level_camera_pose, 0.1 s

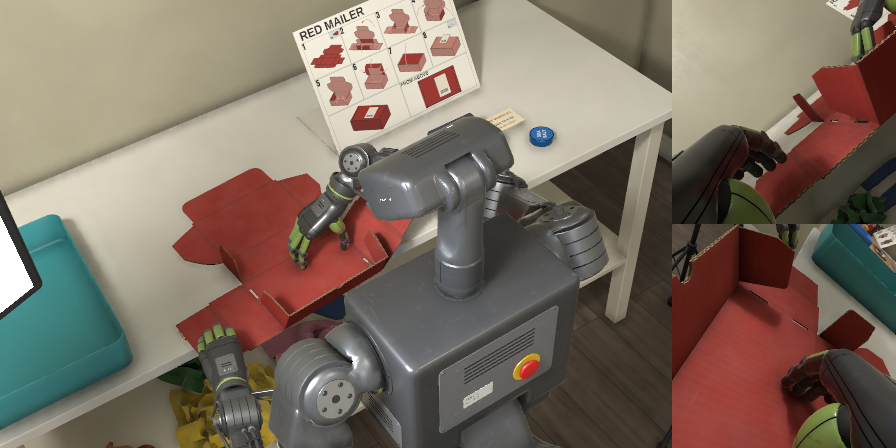R -147 1374 1331, -1 100 0, -89 -1 -45, 80, tips 15 -1 124, 21 95 125, 4 95 125, -12 95 122, -28 96 107. L -319 1380 1079, -18 80 58, 24 61 -76, 80, tips 15 1 125, 21 -94 125, 4 -95 125, -12 -95 122, -28 -95 106. Base. Camera 1391, -6 69 72, 100 9 0
R463843583499600500411499455080t500500500i500500500m500500500r500500500l500500500 L420845520482580558524561424080t500500500i500500500m500500500r500500500l500500500 B500500500

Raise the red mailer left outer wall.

R464846583502600501411502455084m498508501 L416847525482579558524561424080r500499500l500499500
